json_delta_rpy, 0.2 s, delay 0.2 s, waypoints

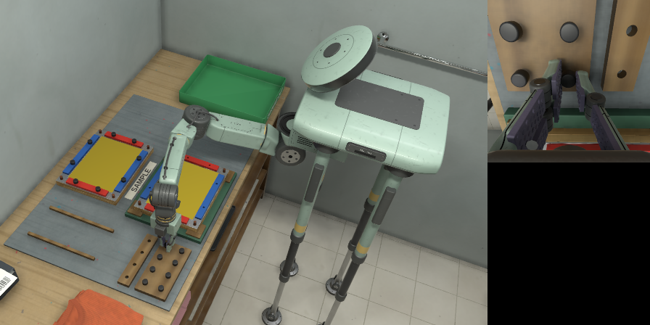R 495 476 51, 0 0 -100, 100 0 0, 15. Base. Camera 57 1330 1457, 17 -67 -72, -94 -34 10

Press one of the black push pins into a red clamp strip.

{"arm": {"position": {"x": 0.1, "y": -2.8, "z": 28.9}, "grip": 0.00}, "base": {"forward": -0.7, "left": 0.7, "turn_left": 0.0}}
